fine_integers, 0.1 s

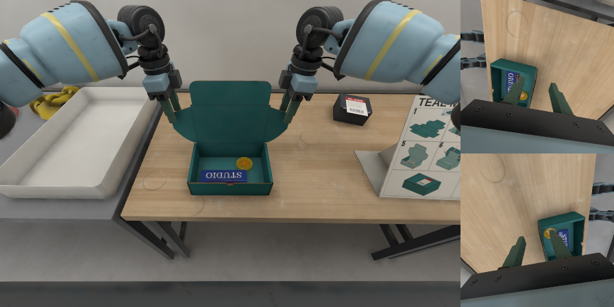R 610 -161 995, -5 11 -99, -100 0 5, 49. L 611 161 997, -5 -10 -99, 100 0 -5, 50. Base. Head 0 50. Camera 186 0 1318, 64 0 -77, 0 -100 0
61009,-16148,99539,-21830,21991,1749,4901,61062,16090,99664,21965,21929,-1674,4973,0,0,0,-6,8728

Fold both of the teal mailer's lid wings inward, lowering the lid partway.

61013,-16147,99439,-21846,22002,1776,4301,61062,16090,99564,21964,21931,-1677,4373,9,2,0,-6,8724
